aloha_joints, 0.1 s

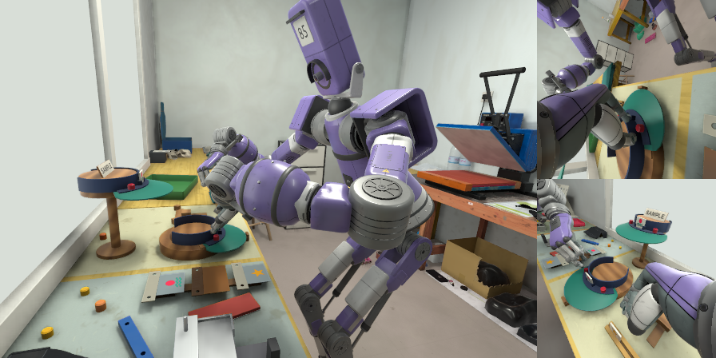R joints 52 43 -9 121 73 -84 19, 457 -156 115, -19 38 -91, 89 45 0, 0, tips 21 45 81, 17 49 125, 6 43 74, -10 40 66. L joints 90 50 -65 104 110 -62 -100, 480 68 79, 39 -38 -84, 65 76 -4, 12, tips 15 -27 124, 15 -67 126, 6 -43 74, -10 -40 66. Torso joints 369. Base. Camera 572 756 379, -30 -92 -24, -95 30 4
[1.563, 0.867, -1.133, 1.820, 1.915, -1.086, -1.753, 0.13, 0.015, -0.027, 0.124, 0.015, -0.067, 0.126, 0.006, -0.043, 0.074, -0.010, -0.040, 0.066, 0.916, 0.757, -0.159, 2.109, 1.270, -1.461, 0.330, 0.00, 0.021, 0.045, 0.081, 0.017, 0.049, 0.125, 0.006, 0.043, 0.074, -0.010, 0.040, 0.066, 0.369, 0.000, 0.000, 0.000]

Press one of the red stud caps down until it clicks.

[1.631, 0.902, -1.188, 1.883, 1.839, -1.039, -1.469, 0.14, 0.015, -0.027, 0.124, 0.015, -0.066, 0.126, 0.006, -0.043, 0.074, -0.010, -0.040, 0.066, 0.889, 0.743, -0.166, 2.129, 1.227, -1.416, 0.295, 0.00, 0.021, 0.044, 0.080, 0.017, 0.047, 0.124, 0.006, 0.043, 0.075, -0.010, 0.040, 0.066, 0.368, 0.000, 0.000, 0.000]
